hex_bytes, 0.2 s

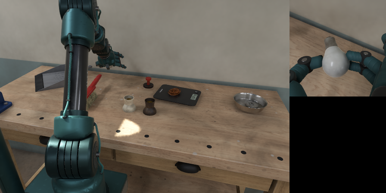R -203 469 1243, 4 66 75, 98 -18 11, 36, tips 0 -33 129, 35 80 144, 12 21 130, -12 23 131, -35 83 143. Camera 562, 0 48 88, 100 0 0

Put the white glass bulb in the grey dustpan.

8C65E575A76E7B9881D4F8008008008008008008008008008008008008007CB816
